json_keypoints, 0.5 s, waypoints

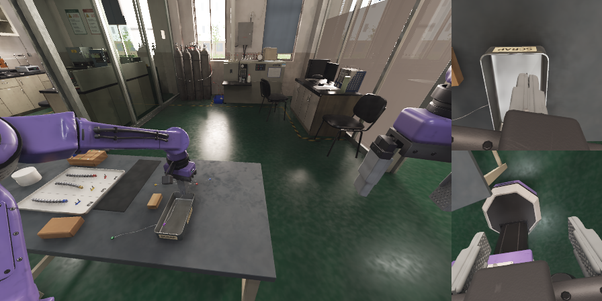R 378 -192 343, 0 0 -100, 0 -100 0, 94. L 502 286 84, 1 -1 -100, -4 -100 1, 0. Base. Camera 136 24 532, 81 23 -54, 27 -96 0
{"right": {"points": [378.1, -192.0, 463.2, 378.0, -135.0, 343.2, 378.2, -249.0, 343.2]}, "left": {"points": [501.1, 287.1, 204.2, 501.5, 276.3, 84.3, 502.2, 296.3, 84.2]}, "base": [0.0, 0.0, 0.000]}

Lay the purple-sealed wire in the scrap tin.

{"right": {"points": [378.0, -191.9, 463.3, 378.0, -134.9, 343.3, 378.2, -248.9, 343.3]}, "left": {"points": [499.4, 294.2, 204.0, 499.9, 282.0, 84.1, 498.8, 304.5, 83.9]}, "base": [-0.1, 0.0, 0.000]}
